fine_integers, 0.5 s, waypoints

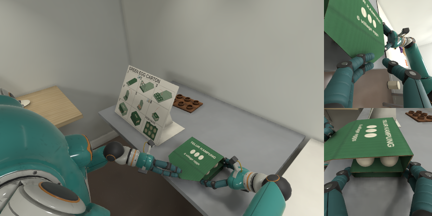R 545 -229 26, 5 86 -51, 100 -2 6, 108, tips 0 -64 146, 12 60 148, -12 61 147. L 413 -149 77, 60 -72 -35, -18 -55 82, 17, tips 0 18 146, 12 -16 147, -12 -17 146. Base. Camera 89 -478 644, 54 65 -54, 74 -67 -6
54450,-22859,2639,-15992,-16153,-9771,10803,0,-6439,14599,1151,6040,14751,-1152,6107,14745,41287,-14931,7688,20016,1888,7987,1681,0,1786,14559,1152,-1554,14664,-1152,-1656,14611,0,0,0

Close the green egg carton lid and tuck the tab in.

54425,-22842,2630,-15978,-16140,-9726,9344,0,-4973,14816,1152,4941,14902,-1152,4271,14967,41156,-14926,6615,20476,421,9171,1785,0,1807,14494,1151,-1791,14646,-1151,-1609,14638,1,-2,1
